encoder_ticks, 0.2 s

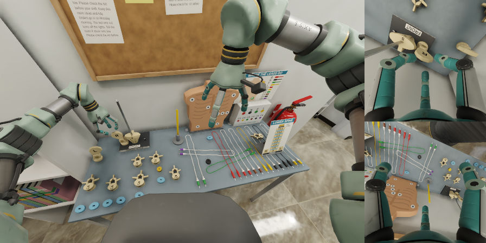R joints 110 32 -79 105 -117 134 118, 432 -133 1220, 0 0 -100, 0 100 0, 142, tips 0 -82 147, 71 41 147, -71 41 147. L joints 75 47 -71 59 -129 110 133, 588 399 961, -1 -17 -99, -92 39 -6, 44, tips 0 30 146, 26 -15 146, -26 -15 146. Torso joints 430. Base. Camera 109 0 1470, 72 -1 -69, -2 -100 0
3297,2414,1154,3245,712,3578,3390,142,0,-82,147,71,41,147,-71,41,147,2903,2578,1242,2724,584,3295,3558,44,0,30,146,26,-15,146,-26,-15,146,430,0,0,2048

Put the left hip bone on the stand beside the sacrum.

3296,2414,1154,3245,712,3578,3390,142,0,-82,147,71,41,147,-71,41,147,2954,2593,1141,2801,544,3318,3351,44,0,30,146,26,-15,146,-25,-14,146,430,0,0,2048
